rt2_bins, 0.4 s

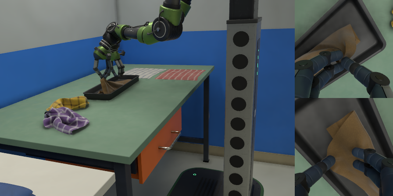R 614 -103 864, -17 -1 -99, -92 35 15, 28, tips 0 -23 146, 12 22 147, -12 22 146. L 565 128 909, 10 0 -99, 60 79 7, 0, tips 0 4 145, 12 -10 145, -12 -6 148. Base. Camera -269 1350 1204, 41 -87 -28, -91 -42 -5

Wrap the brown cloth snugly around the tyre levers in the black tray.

0 132 132 124 123 117 82 199 128 128 128 128 128 128 128 128 128 128 128 128 128 128 128 255 128 128 128 128 128 128 128 128 128 128 128 128
